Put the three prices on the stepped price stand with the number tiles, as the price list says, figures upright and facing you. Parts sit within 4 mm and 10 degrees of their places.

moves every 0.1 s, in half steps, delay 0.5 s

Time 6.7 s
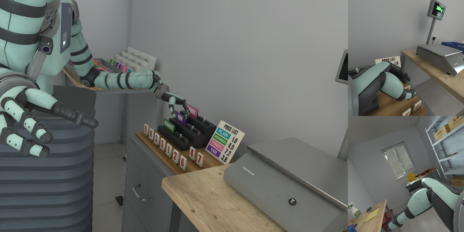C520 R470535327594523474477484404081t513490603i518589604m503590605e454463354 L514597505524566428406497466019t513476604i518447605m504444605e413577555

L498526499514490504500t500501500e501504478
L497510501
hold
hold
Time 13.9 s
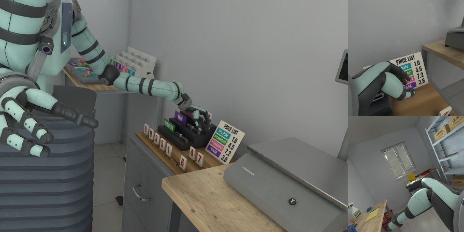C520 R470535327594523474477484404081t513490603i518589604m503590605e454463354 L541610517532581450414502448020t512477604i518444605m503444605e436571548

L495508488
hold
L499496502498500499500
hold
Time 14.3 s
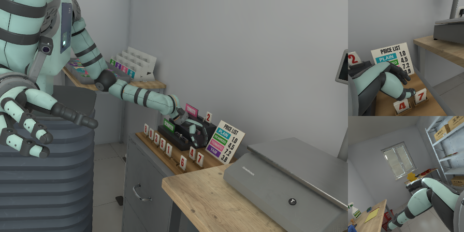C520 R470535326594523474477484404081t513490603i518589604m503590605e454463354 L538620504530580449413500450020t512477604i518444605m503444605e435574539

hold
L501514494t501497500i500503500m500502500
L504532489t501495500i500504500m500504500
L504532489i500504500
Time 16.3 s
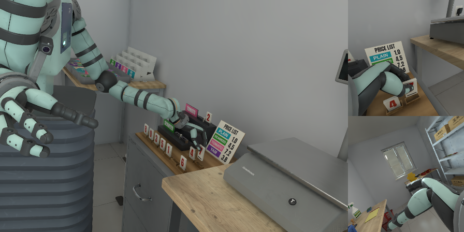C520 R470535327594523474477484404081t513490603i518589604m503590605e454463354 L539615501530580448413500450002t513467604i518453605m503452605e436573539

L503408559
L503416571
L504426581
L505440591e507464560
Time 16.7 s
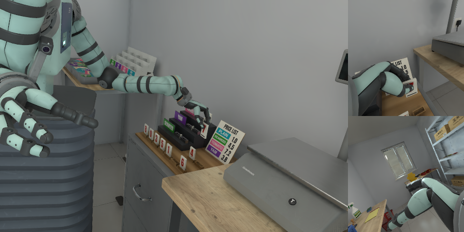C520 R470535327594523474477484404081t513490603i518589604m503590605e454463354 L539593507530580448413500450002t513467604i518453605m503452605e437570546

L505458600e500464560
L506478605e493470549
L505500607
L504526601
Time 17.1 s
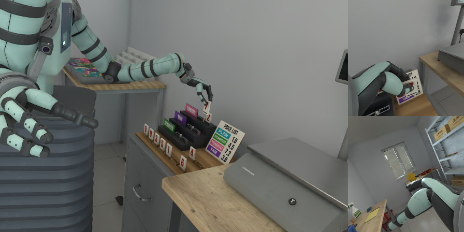C520 R470535327594523474477484404081t513490603i518589604m503590605e454463354 L540575522530580448413500450002t513467604i518453605m503452605e440564556

L504548593
L502568580
L502580565
L501578547
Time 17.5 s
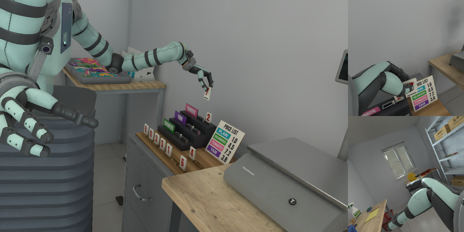C520 R470535327594523474477484404081t513490603i518589604m503590605e454463354 L542570544530580448413500450002t513467604i518453605m503452605e438558567

L501568531
L499552518
L498536511
L497518505
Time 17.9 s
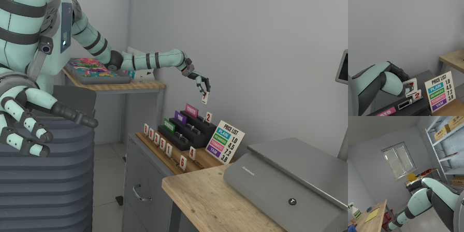C520 R470535327594523474477484404081t513490603i518589604m503590605e454463354 L543585562530580447413500451002t513467604i518453605m503452605e436557570

hold
hold
hold
L497504498504494498500
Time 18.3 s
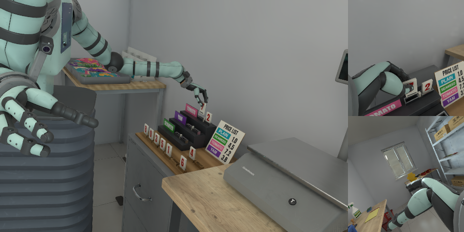C520 R470535327594523474477484404081t513490603i518589604m503590605e454463354 L544597567530580448413500450002t513467604i518453605m503452605e437558568

L498512496505488496500
L497514498502492497500
L497514501t500494498i499505498
L498516499t500498500i500502500m500501500
L498514499t500501500i500499500m500499500
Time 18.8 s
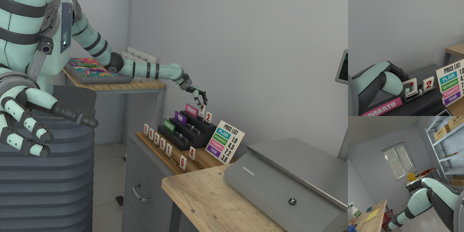C520 R470535327594523474477484404081t513490603i518589604m503590605e454463354 L543598567531580449414501450002t513467604i518453605m503452605e436559567

L497508501t500501500i500498500m500498500
Lt500502500i500498500m500498500
Lt500502500i500497500m500497500
Lt500506500i500494500m500494500
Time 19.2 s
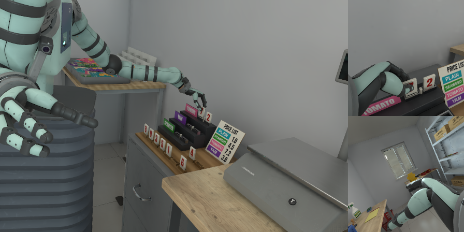C520 R470535327594523474477484404081t513490603i518589604m503590605e454463354 L543602567534580451416503446002t513467604i518453605m503452605e436561565

Lt500507500i500494500m500494500
hold
hold
L497476501t500502500i500499500
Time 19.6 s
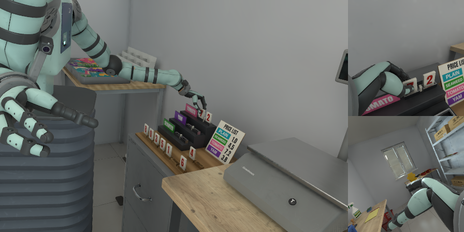C520 R470535327594523474477484404081t513490603i518589604m503590605e454463354 L543604567534580451416503446006t513469604i518451605m503450605e436561565

L493456500
L473452498i500499500
L446458497
L423480497502502501500
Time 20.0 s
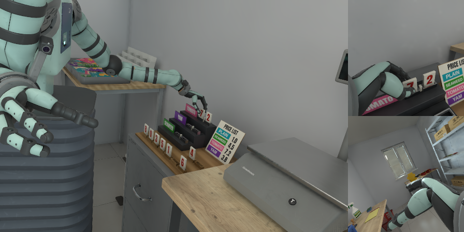C520 R470535327594523474477484404081t513490603i518589604m503590605e454463354 L543604567534580451416503446019t513476604i518445605m503444605e436561565

L410506496
L407524497501502503500
L407532497
L408538495501504503500
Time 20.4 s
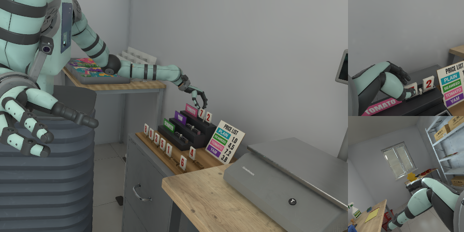C520 R470535327594523474477484404081t513490603i518589604m503590605e454463354 L540596566534580452416503445021t513477604i518444605m503444605e429562569

L410542496
L412544496499502502500
L412544496501502503500
L414544497501504503500
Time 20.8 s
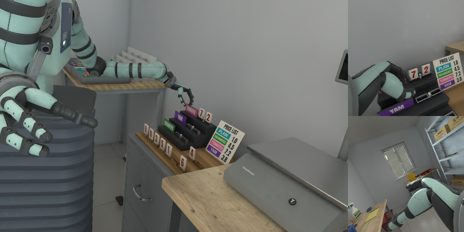C520 R470535327594523474477484404081t513490603i518589604m503590605e454463354 L521598566533582453416503446021t513477604i518444605m503444605e410567572

L416546498501504503500
L428542498
L439536497501502503500
L455528497
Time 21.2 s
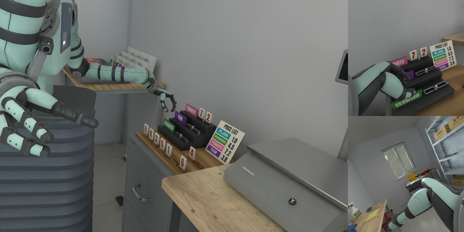C520 R470535327594523474477484404081t513490603i518589604m503590605e454463354 L501608565531582453415502448021t513477604i518444605m503444605e392569572

L470518499
L484508500
hold
hold
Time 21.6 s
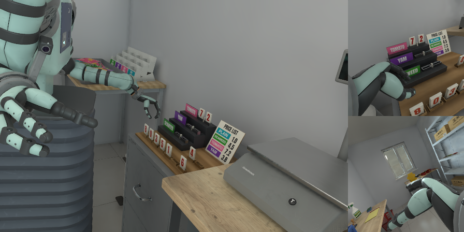C520 R470535327594523474477484404081t513490603i518589604m503590605e454463354 L484618564529583453414501449021t513477604i518444605m503444605e378567571

hold
L500498500
hold
L500500500
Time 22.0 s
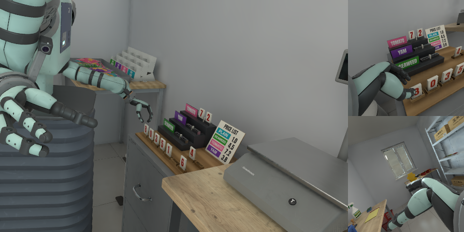C520 R470535327594523474477484404081t513490603i518589604m503590605e454463354 L479622564528584453414501450021t513477604i518444605m503444605e375567570

hold
L500498500
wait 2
L505514491502502501500t500496500i500504500m501505500
L508528486
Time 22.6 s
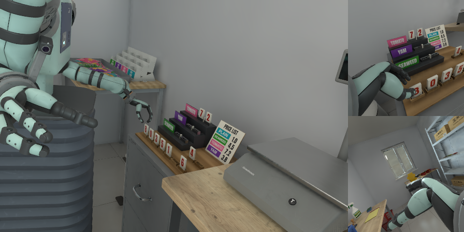C520 R470535327594523474477484404081t513490603i518589604m503590605e454463354 L479622564528584453414501450021t513477604i518444605m503444605e375567570

L507528488m500505500
L504522493t500497500i500504500m500505500
L500512496499500502500t500497500i500504500m500505500
Lt500497500i500504500
L500498500t500497500i500504500
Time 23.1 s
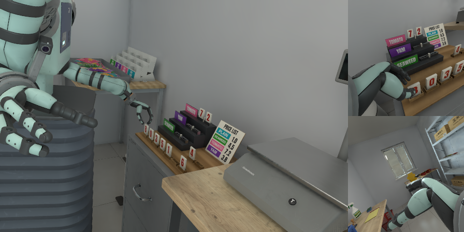C520 R470535327594523474477484404081t513490603i518589604m503590605e454463354 L480625562527584453413500451016t513475604i518446605m504447605e377568569

Lt500497500i500504500m500504500
Lt500496500i500504500m500505500
Lt500501500i500505500m500501500
Lt500499500i500503500m500501499
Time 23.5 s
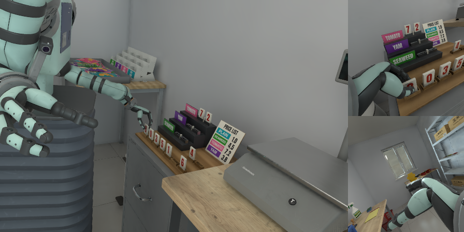C520 R470535327594523474477484404081t513490603i518589604m503590605e454463354 L480629561526584453413500451007t513471604i518451605m504453605e378570568

Lt500494498i499502499m500502498
Lt501489497i499503498m500504498
L499496502t501487496i499505497
L499480502t501489496
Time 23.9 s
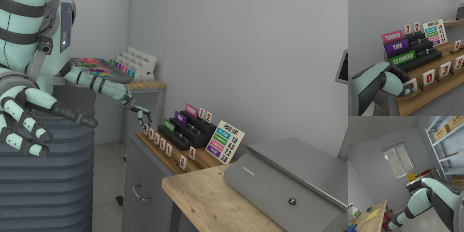C520 R470535327594523474477484404081t513490603i518589604m503590605e454463354 L480629561527584453413500451004t513471605i518454606m504455606e379570568

L500460500i500507497m500505498
L505442499e492496502
L514428496
L531422490
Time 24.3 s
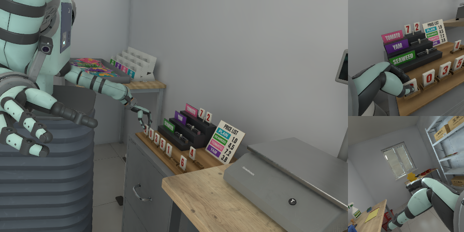C520 R470535327594523474477484404081t513490603i518589604m503590605e454463354 L480629561526584453413500451002t513469604i517455605m503455605e379570568

L551424488
L567434483
L578448480
L585462480
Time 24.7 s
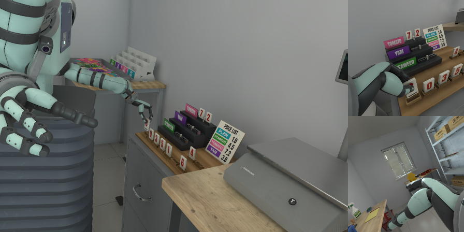C520 R470535327594523474477484404081t513490603i518589604m503590605e454463354 L482617561527584453413500450002t513469604i518455605m503455605e377569569

L591472478
L591484478
L592492477
L592502477
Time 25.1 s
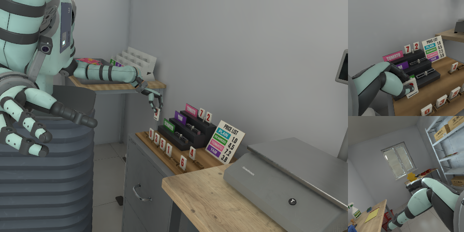C520 R470535327594523474477484404081t513490603i518589604m503590605e454463354 L496603557526584453413500451002t513469604i518455605m503455605e390570571

L586510478501500498500
L575518481
L562522485
L543522490
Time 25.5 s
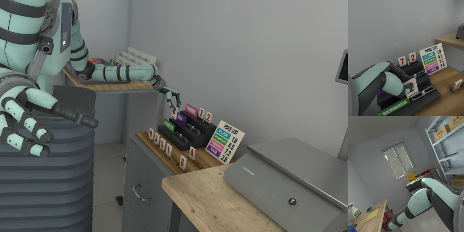C520 R470535327594523474477484404081t513490603i518589604m503590605e454463354 L517600552526584453413499451002t513469604i518455605m503455605e411570568

L524520495
L510512499
hold
hold
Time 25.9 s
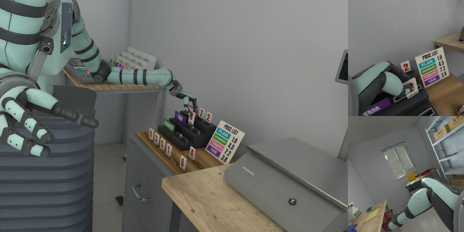C520 R470535327594523474477484404081t513490603i518589604m503590605e454463354 L534604548526584453413499451002t513469604i518455605m503455605e428568561

hold
hold
hold
L496496502
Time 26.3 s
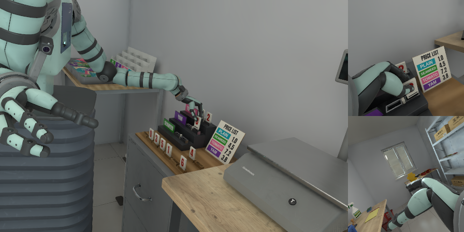C520 R470535327594523474477484404081t513490603i518589604m503590605e454463354 L538607547527584453413500451002t513469604i518455605m503455605e432568559

hold
Lt499490497
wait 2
L499504502505504496500
L499510502508508493500
L499514502507506495500
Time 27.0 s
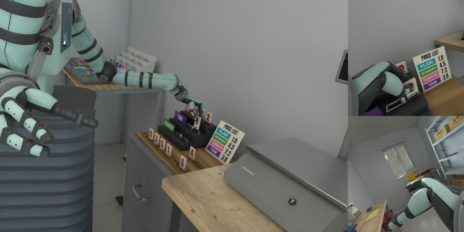C520 R470535327594523474477484404081t513490603i518589604m503590605e454463354 L537607547527584453413500451002t513469604i518455605m503455605e431568559

L499514502t500492497i499505498m501504498
L497516501t500497499i500502499m500501499
L497514501t500501500i500499500m500499500
L497508501t500501500m500498500
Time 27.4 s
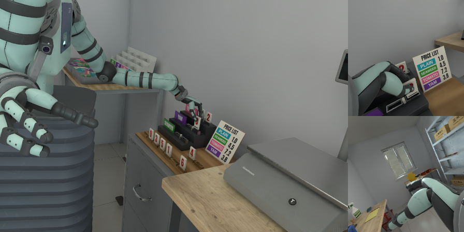C520 R470535327594523474477484404081t513490603i518589604m503590605e454463354 L538608547527585454412503453002t513469604i518455605m503455606e431568560

Lt500502500i500498500m500498500
Lt500502500i500497500m500497500
Lt500506500i500494500m500493500
Lt500507500i500492500m500491500
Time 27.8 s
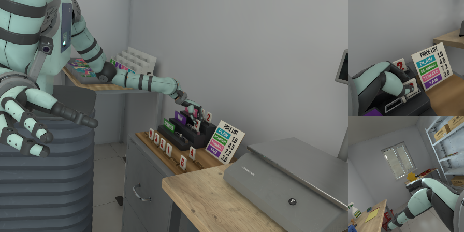C520 R470535327594523474477484404081t513490603i518589604m503590605e454463354 L538612547528585456411505454003t513470604i518454605m503455605e431568559

Lt500505500
hold
L499494502
L499476502i500499500
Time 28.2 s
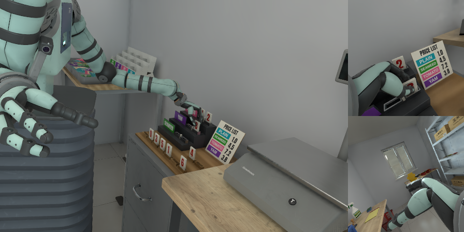C520 R470535327594523474477484404081t513490603i518589604m503590605e454463354 L538613547528585456411505454008t513472604i518452605m503452606e431568559

L494456499
L474446497498500499500
L450450494
L425478489497498501500
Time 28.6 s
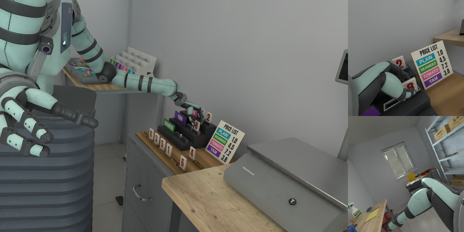C520 R470535327594523474477484404081t513490603i518589604m503590605e454463354 L538613547528585456411505454021t513477604i518445605m503444606e431568559

L409506487496498502500
L404526486496498502500
L407538486496498502500
L411546486495498501500
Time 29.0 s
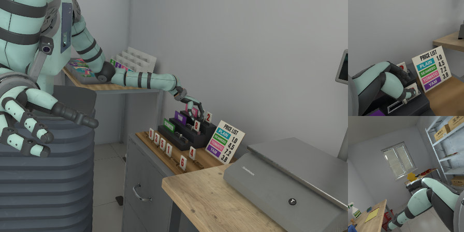C520 R470535327594523474477484404081t513490603i518589604m503590605e454463354 L534604547528585456411505454021t513478604i518444605m503444606e425570562

L415550488
L425546489497500501500
L439540490496498502500
L456532493
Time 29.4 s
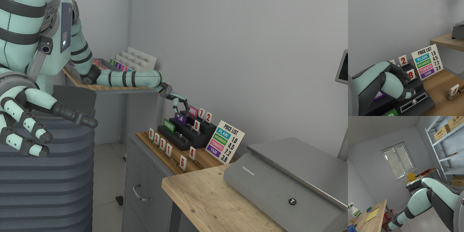C520 R470535327594523474477484404081t513490603i518589604m503590605e454463354 L515606544528585455412503452021t513478604i518444605m503444606e406575561

L470524496
L485512498
hold
hold
